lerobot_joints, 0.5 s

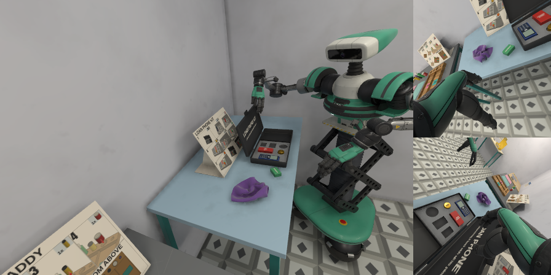R joints 61 63 -26 113 93 -86 -26, 476 -237 262, 15 -7 -99, 44 90 0, 48, tips 15 15 124, 24 78 125, 7 78 126, -10 40 66, -22 39 59. L joints 66 91 -62 126 80 -51 14, 449 296 134, 0 1 -100, -91 41 0, 96, tips 15 12 123, 21 -106 124, 4 -106 125, -13 -107 122, -28 -104 102. Torso joints 231. Base. Camera 1069 761 669, -21 -87 -44, -94 29 -15
{"right_j1.pos": 60.7, "right_j2.pos": 63.0, "right_j3.pos": -26.3, "right_j4.pos": 112.9, "right_j5.pos": 92.8, "right_j6.pos": -85.6, "right_j7.pos": -25.9, "right_grip.pos": 50, "right_thumb_x.pos": 14.8, "right_thumb_y.pos": 15.2, "right_thumb_z.pos": 124.2, "right_index_x.pos": 24.0, "right_index_y.pos": 78.0, "right_index_z.pos": 125.3, "right_middle_x.pos": 6.6, "right_middle_y.pos": 78.5, "right_middle_z.pos": 125.6, "right_ring_x.pos": -10.1, "right_ring_y.pos": 40.2, "right_ring_z.pos": 65.8, "right_little_x.pos": -21.7, "right_little_y.pos": 39.5, "right_little_z.pos": 59.2, "left_j1.pos": 66.3, "left_j2.pos": 91.3, "left_j3.pos": -61.9, "left_j4.pos": 126.0, "left_j5.pos": 79.7, "left_j6.pos": -50.8, "left_j7.pos": 13.9, "left_grip.pos": 100, "left_thumb_x.pos": 15.0, "left_thumb_y.pos": 12.0, "left_thumb_z.pos": 123.1, "left_index_x.pos": 21.1, "left_index_y.pos": -105.7, "left_index_z.pos": 124.2, "left_middle_x.pos": 4.0, "left_middle_y.pos": -106.2, "left_middle_z.pos": 125.3, "left_ring_x.pos": -12.5, "left_ring_y.pos": -106.9, "left_ring_z.pos": 121.6, "left_little_x.pos": -28.1, "left_little_y.pos": -104.4, "left_little_z.pos": 102.2, "t1.pos": 230.6, "forward.pos": 0.0, "left.pos": 0.0, "turn_left.pos": 0.0}

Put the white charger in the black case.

{"right_j1.pos": 68.5, "right_j2.pos": 61.1, "right_j3.pos": -23.6, "right_j4.pos": 84.1, "right_j5.pos": 99.2, "right_j6.pos": -100.0, "right_j7.pos": -63.5, "right_grip.pos": 50, "right_thumb_x.pos": 14.8, "right_thumb_y.pos": 15.1, "right_thumb_z.pos": 123.9, "right_index_x.pos": 23.9, "right_index_y.pos": 77.2, "right_index_z.pos": 125.5, "right_middle_x.pos": 6.6, "right_middle_y.pos": 78.6, "right_middle_z.pos": 125.6, "right_ring_x.pos": -10.1, "right_ring_y.pos": 40.3, "right_ring_z.pos": 65.5, "right_little_x.pos": -21.4, "right_little_y.pos": 39.4, "right_little_z.pos": 58.9, "left_j1.pos": 66.3, "left_j2.pos": 91.3, "left_j3.pos": -61.8, "left_j4.pos": 126.0, "left_j5.pos": 79.6, "left_j6.pos": -50.9, "left_j7.pos": 13.9, "left_grip.pos": 100, "left_thumb_x.pos": 15.0, "left_thumb_y.pos": 12.0, "left_thumb_z.pos": 123.1, "left_index_x.pos": 21.1, "left_index_y.pos": -105.7, "left_index_z.pos": 124.2, "left_middle_x.pos": 4.0, "left_middle_y.pos": -106.2, "left_middle_z.pos": 125.3, "left_ring_x.pos": -12.5, "left_ring_y.pos": -106.9, "left_ring_z.pos": 121.5, "left_little_x.pos": -28.1, "left_little_y.pos": -104.4, "left_little_z.pos": 102.2, "t1.pos": 230.6, "forward.pos": 0.1, "left.pos": -0.1, "turn_left.pos": 0.0}
